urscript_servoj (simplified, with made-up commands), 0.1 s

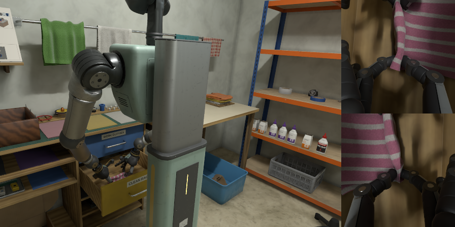R joints 14 16 -30 57 -36 -32 56, 494 -135 454, 22 32 -92, 97 -1 23, 0, tips 0 -10 144, 23 88 140, 0 7 146, -23 78 145. L joints 29 9 -66 40 -28 -3 81, 489 -25 451, 19 -56 -80, -97 0 -23, 1, tips 0 11 144, 23 -86 142, 0 -8 145, -23 -77 145. Torso joints 675. Base. Camera -666 552 1286, 71 -65 -29, -66 -75 6
right: servoj([0.2356, 0.2826, -0.5205, 0.9911, -0.6251, -0.5573, 0.9847])
right: rq_move(255)
right: set_thumb([0.000, -0.010, 0.144])
right: set_index([0.023, 0.088, 0.140])
right: set_middle([0.000, 0.007, 0.146])
right: set_ring([-0.023, 0.078, 0.145])
left: servoj([0.5026, 0.1529, -1.1482, 0.7030, -0.4970, -0.0514, 1.4114])
left: rq_move(252)
left: set_thumb([0.000, 0.011, 0.144])
left: set_index([0.023, -0.086, 0.142])
left: set_middle([0.000, -0.008, 0.145])
left: set_ring([-0.023, -0.077, 0.145])
set_torso([0.675])
set_base([0.000, 0.000, 0.0000])

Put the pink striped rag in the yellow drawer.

right: servoj([0.2536, 0.2689, -0.5313, 0.9431, -0.5952, -0.5261, 0.9552])
right: set_thumb([0.000, -0.004, 0.142])
right: set_index([0.023, 0.089, 0.140])
right: set_middle([0.000, -0.002, 0.142])
right: set_ring([-0.023, 0.077, 0.145])
left: servoj([0.5247, 0.1066, -1.1575, 0.5986, -0.4861, -0.0023, 1.3872])
left: rq_move(254)
left: set_thumb([0.000, -0.001, 0.138])
left: set_index([0.023, -0.087, 0.141])
left: set_middle([0.000, 0.011, 0.135])
left: set_ring([-0.023, -0.077, 0.146])
set_base([0.000, 0.000, 0.0007])
